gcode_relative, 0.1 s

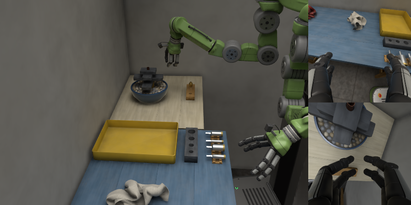R 520 -395 200, 14 -30 -94, 12 -94 32, 22, tips 18 -20 144, 18 18 144, -18 17 143, -18 -17 144. L 329 398 141, 76 -4 -65, -4 -100 1, 126, tips 18 74 147, 18 -74 147, -18 -74 147, -18 74 147. Base. Camera 696 1179 856, -4 -86 -50, -100 7 -4

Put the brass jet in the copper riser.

T1 G91 G1 X-16.2 Y-3.9 Z-7.6 A0.1 B2.9 C2.5 S38.7
